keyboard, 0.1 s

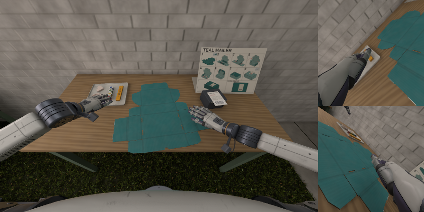R 221 545 321, -27 91 33, -58 -42 69, 27, tips 55 104 74, 26 141 100, 4 151 106, -17 145 97, -40 123 85. L -289 464 335, -1 99 13, -17 13 -98, 28, tips 55 -104 74, 26 -141 100, 4 -153 102, -17 -145 97, -40 -123 85. Base. Head 0 50. Camera 1366, 0 77 64, 100 0 0

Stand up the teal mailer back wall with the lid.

L> d15 f9 s4 i1 e3
